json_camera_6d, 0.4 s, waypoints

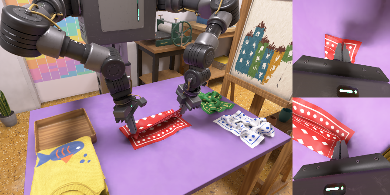R -51 126 722, 24 87 44, -32 49 -81, 2. L 161 61 829, -13 68 72, 43 70 -57, 2. Base. Camera 1335, 0 -85 -52
{"right": {"position": [-0.051, 0.126, 0.722], "rotation": [0.918, -0.053, -0.393, -0.318, 0.493, -0.810], "gripper": 0.002}, "left": {"position": [0.161, 0.061, 0.829], "rotation": [0.893, -0.234, 0.384, 0.429, 0.698, -0.573], "gripper": 0.002}, "base": [0.000, 0.000, 0.000]}

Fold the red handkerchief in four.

{"right": {"position": [-0.037, 0.158, 0.715], "rotation": [0.917, -0.055, -0.395, -0.319, 0.492, -0.810], "gripper": 0.006}, "left": {"position": [0.174, 0.089, 0.822], "rotation": [0.893, -0.235, 0.383, 0.409, 0.780, -0.474], "gripper": 0.000}, "base": [0.000, 0.000, 0.000]}
